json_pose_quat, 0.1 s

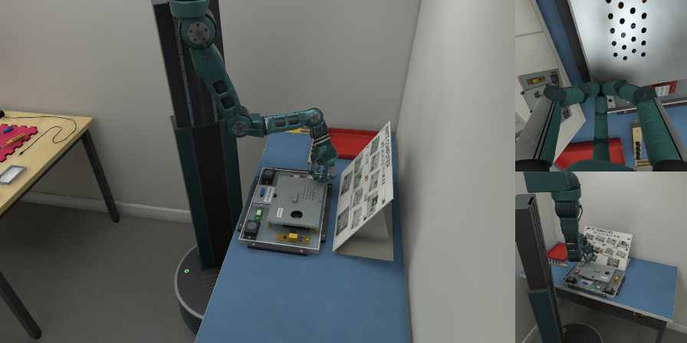R 187 375 69, -1 0 -100, -95 -31 1, 7, tips 0 -11 150, 9 5 150, -12 7 151. Base. Camera 1258 -176 1043, -76 21 -62, 30 95 -5
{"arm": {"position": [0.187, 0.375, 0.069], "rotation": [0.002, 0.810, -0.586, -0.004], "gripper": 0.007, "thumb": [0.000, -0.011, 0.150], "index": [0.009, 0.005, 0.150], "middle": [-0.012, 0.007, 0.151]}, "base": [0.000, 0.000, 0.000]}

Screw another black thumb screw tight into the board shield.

{"arm": {"position": [0.187, 0.377, 0.070], "rotation": [0.000, 0.681, -0.732, 0.000], "gripper": 0.006, "thumb": [0.000, -0.012, 0.150], "index": [0.010, 0.006, 0.150]}}
